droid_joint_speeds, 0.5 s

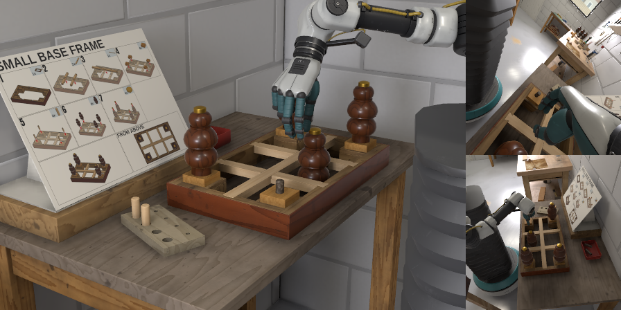R joints -1 62 118 92 -77 -50, 362 -321 160, 0 -1 -100, 27 96 -1, 30, tips 15 24 124, 23 70 126, 6 70 125, -10 40 66, -21 39 59. Torso joints 404. Base. Camera 179 949 566, 23 -91 -34, -97 -24 -1

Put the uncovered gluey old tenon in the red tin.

[-0.03, -0.64, 0.32, -0.94, -0.15, 0.84, 0.68, 0.000, -0.002, 0.001, 0.000, 0.002, 0.001, 0.000, 0.003, 0.001, 0.000, -0.001, 0.002, 0.000, 0.000, 0.000, 0.000, 0.000, 0.000, 0.000]
